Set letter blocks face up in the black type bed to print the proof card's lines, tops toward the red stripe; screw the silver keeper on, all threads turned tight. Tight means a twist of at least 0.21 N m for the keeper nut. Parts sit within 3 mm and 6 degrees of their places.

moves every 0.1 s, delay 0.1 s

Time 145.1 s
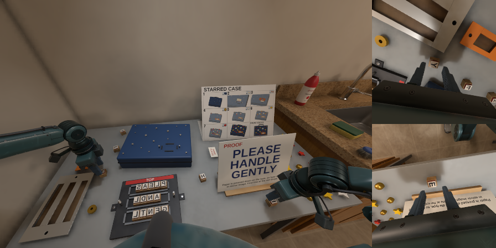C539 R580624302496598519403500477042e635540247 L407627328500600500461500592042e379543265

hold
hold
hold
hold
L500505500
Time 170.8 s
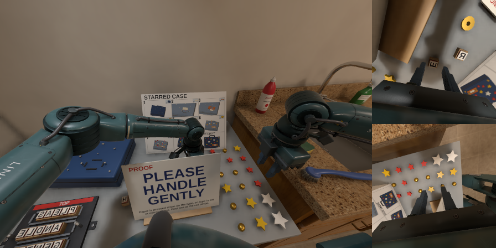C539 R561591308500600500517500401035e629541274 L505627333500600500455500589042e442546301

hold
L500505499
L500510499500501500500
L500513500
L500514500
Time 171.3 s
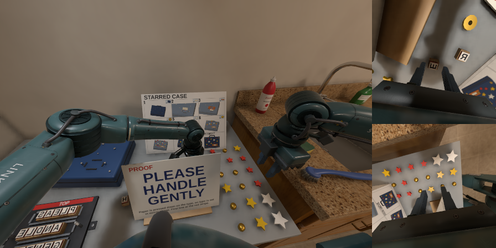C539 R561591308500600500517500401035e629541274 L505629333500600500456500590042e443547301

L500513500
L500509500
L500505500
hold
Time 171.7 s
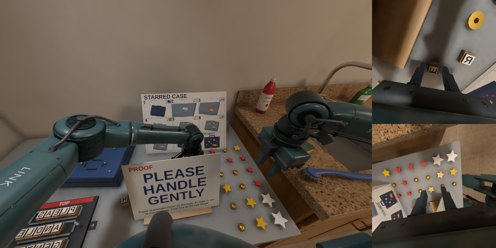C539 R561591308500600500517500401035e629541274 L505634333500600500456500590042e444551301

L500501500
L500500500500500501460
L500500500500500501460
L500500500500500500462
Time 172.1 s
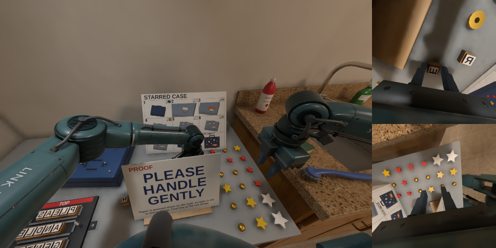C539 R561591308500600500517500401035e629541274 L506635333499600500456500590029e444551301

hold
hold
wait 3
L499486501
L497471502e494479502
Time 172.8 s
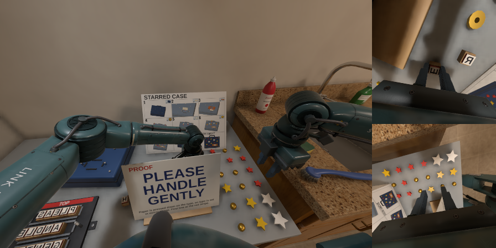C539 R561591308500600500517500401035e629541274 L506635333500600500456500590027e444551301

L485461509
L471460518
L458469527
L451481531500501500500
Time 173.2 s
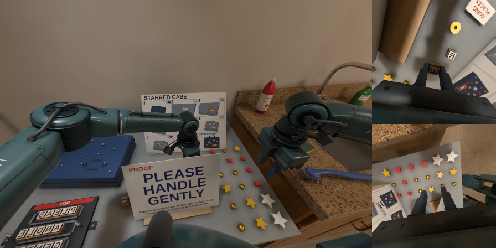C539 R561591308500600500517500401035e629541274 L497618338500600500456500590027e434541301

L446489532500502500500e470494494
L444492530500504500500e473495494
L441492522501507500500e467496491
L439490511501510500500e462495488
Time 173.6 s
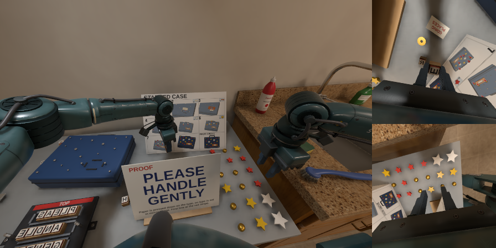C539 R561591308500600500517500401035e629541274 L472613351500600500461500592027e420538297

L440488495500512500500e455490481
L443487480500512500500
L446487469500511500500
L449488462499509500500
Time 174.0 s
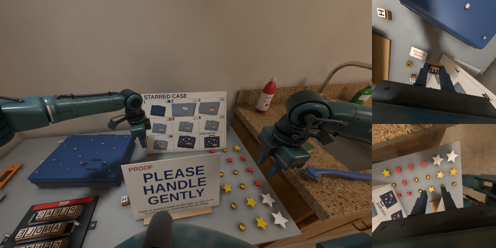C539 R561591308500600500517500401035e629541274 L450608348500600501475499597027e404535290

L450490460499505501500e454492459
L450491460e458492455
L450492460e462496452
L450493459e466500448
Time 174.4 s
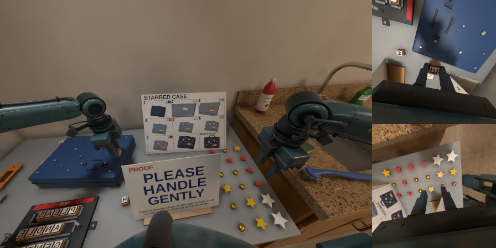C539 R561591308500600500517500401035e629541274 L425603328500600501483500599027e380532266

L450494459e470503445
L449494460500500500500e475507443
L449496461e480508441
L449499460
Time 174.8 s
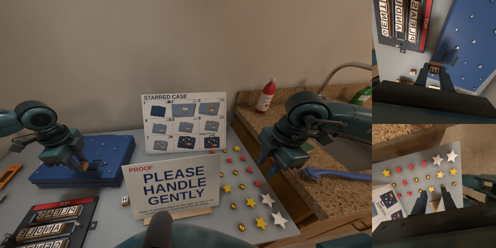C539 R561591308500600500517500401035e629541274 L406601313501600501483500599027e371533247

L450505460
L451512462
L456525467
L464535472
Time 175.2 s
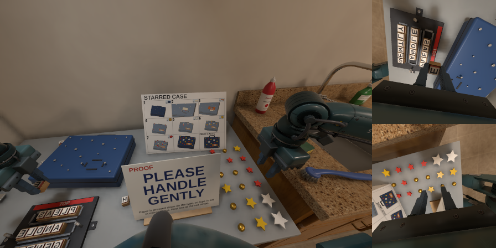C539 R561591308500600500517500401035e629541274 L382604293501600500483500599027e367541218

L477539482500500501500
L487537491
L495528497
L499519499
